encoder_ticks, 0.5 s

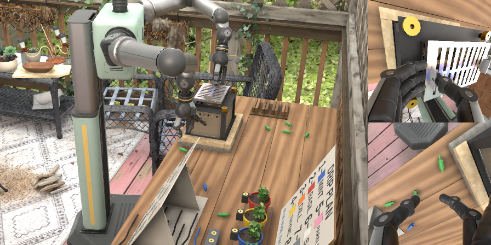R joints 107 53 -122 140 -70 -7 126, 343 -236 132, 0 0 -100, 68 74 0, 34, tips 0 -26 145, 23 103 129, 0 25 147, -23 101 130. L joints 102 44 -103 110 -59 23 -123, 482 85 223, -12 -45 -88, -21 -86 47, 9, tips 0 13 144, 23 -13 145, 0 -13 146, -23 -13 145. Torso joints 774. Base. Camera 383 -1986 1113, -2 88 -47, 100 3 2
3269,2646,658,3640,1247,1966,3478,34,0,-26,145,23,103,129,0,25,147,-23,101,130,3204,2544,872,3295,1376,2307,653,9,0,13,144,23,-13,145,0,-13,146,-23,-13,145,774,0,0,2048

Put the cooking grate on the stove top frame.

3269,2646,658,3640,1247,1966,3479,34,0,-27,145,23,103,129,0,26,146,-23,103,129,3204,2527,861,3294,1361,2282,658,0,0,-13,129,23,0,140,0,2,139,-23,0,140,774,0,0,2048
